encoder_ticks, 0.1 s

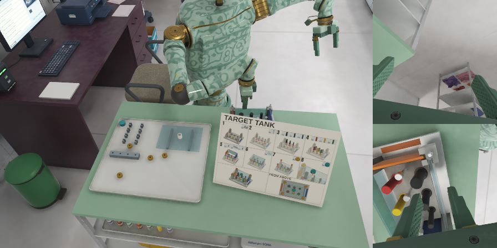R joints 82 28 -72 113 129 -132 70, 425 -93 125, 0 0 -100, -86 52 0, 36. L joints 135 85 -110 127 119 -102 74, 428 379 231, 38 0 -92, 0 100 0, 110. Torso joints 307. Base. Camera 1189 -738 1056, -62 28 -73, 49 87 -8
2981,2369,1234,3328,3515,541,2849,36,3587,3013,795,3496,3403,891,2891,110,307,0,0,2048

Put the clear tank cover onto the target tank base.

2979,2433,1259,3375,3554,519,2834,36,3586,3013,795,3496,3402,891,2892,110,307,0,0,2048
